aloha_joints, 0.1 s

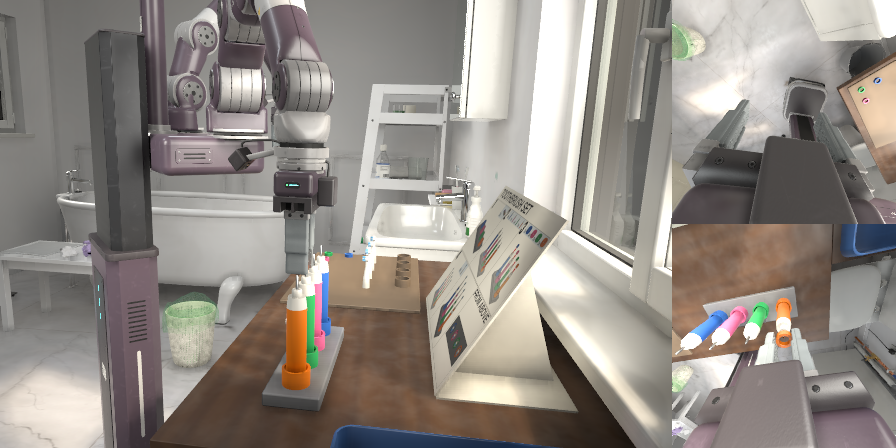R joints 104 40 32 64 0 44 -61, -51 -651 197, 0 1 -100, -68 -74 -1, 23. L joints 14 18 16 103 0 42 -14, 423 281 319, 0 0 -100, 0 -100 0, 94. Torso joints 834. Base. Camera -372 -1203 370, 56 81 -19, 83 -56 3
[0.252, 0.317, 0.286, 1.804, 0.000, 0.736, -0.252, 1.00, 1.806, 0.702, 0.566, 1.110, -0.002, 0.773, -1.062, 0.24, 0.834, 0.000, 0.000, 0.000]

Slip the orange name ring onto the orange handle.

[0.252, 0.316, 0.286, 1.804, 0.000, 0.736, -0.252, 1.00, 1.808, 0.725, 0.577, 1.105, -0.002, 0.744, -1.063, 0.20, 0.834, 0.000, 0.000, 0.000]
